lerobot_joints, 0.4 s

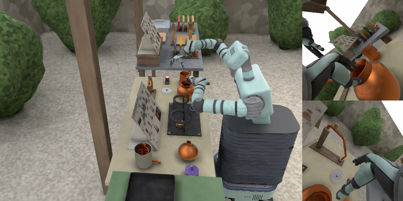R joints 93 95 -52 114 107 -99 90, 563 -338 968, 0 0 -100, 97 -26 0, 81, tips 13 -10 103, 18 89 104, 3 90 105. L joints 100 8 -74 90 39 -56 78, 461 -297 840, 24 -41 -88, -43 77 -47, 28, tips 13 -19 104, 18 -59 105, 3 -60 105. Torso joints 104. Base. Camera 572 1501 1922, 9 -82 -57, -100 -9 -2
{"right_j1.pos": 93.1, "right_j2.pos": 94.5, "right_j3.pos": -51.9, "right_j4.pos": 113.8, "right_j5.pos": 107.4, "right_j6.pos": -99.3, "right_j7.pos": 90.3, "right_grip.pos": 100, "right_thumb_x.pos": 12.7, "right_thumb_y.pos": -10.4, "right_thumb_z.pos": 103.3, "right_index_x.pos": 17.8, "right_index_y.pos": 89.0, "right_index_z.pos": 104.3, "right_middle_x.pos": 3.4, "right_middle_y.pos": 89.7, "right_middle_z.pos": 105.3, "left_j1.pos": 100.4, "left_j2.pos": 8.0, "left_j3.pos": -74.1, "left_j4.pos": 89.9, "left_j5.pos": 38.5, "left_j6.pos": -55.7, "left_j7.pos": 78.1, "left_grip.pos": 35, "left_thumb_x.pos": 12.7, "left_thumb_y.pos": -19.1, "left_thumb_z.pos": 104.3, "left_index_x.pos": 17.8, "left_index_y.pos": -59.5, "left_index_z.pos": 105.4, "left_middle_x.pos": 3.4, "left_middle_y.pos": -59.6, "left_middle_z.pos": 105.1, "t1.pos": 104.5, "forward.pos": 0.0, "left.pos": 0.0, "turn_left.pos": 0.0}

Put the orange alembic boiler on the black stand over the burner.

{"right_j1.pos": 93.1, "right_j2.pos": 94.5, "right_j3.pos": -52.0, "right_j4.pos": 113.8, "right_j5.pos": 107.3, "right_j6.pos": -99.2, "right_j7.pos": 90.3, "right_grip.pos": 100, "right_thumb_x.pos": 12.6, "right_thumb_y.pos": -10.3, "right_thumb_z.pos": 103.3, "right_index_x.pos": 17.8, "right_index_y.pos": 89.0, "right_index_z.pos": 104.3, "right_middle_x.pos": 3.4, "right_middle_y.pos": 89.6, "right_middle_z.pos": 105.3, "left_j1.pos": 97.8, "left_j2.pos": 7.2, "left_j3.pos": -76.2, "left_j4.pos": 88.5, "left_j5.pos": 34.4, "left_j6.pos": -53.5, "left_j7.pos": 78.9, "left_grip.pos": 35, "left_thumb_x.pos": 12.7, "left_thumb_y.pos": -19.1, "left_thumb_z.pos": 104.2, "left_index_x.pos": 17.8, "left_index_y.pos": -59.2, "left_index_z.pos": 105.0, "left_middle_x.pos": 3.5, "left_middle_y.pos": -59.2, "left_middle_z.pos": 105.3, "t1.pos": 104.8, "forward.pos": 0.0, "left.pos": 0.1, "turn_left.pos": 0.0}
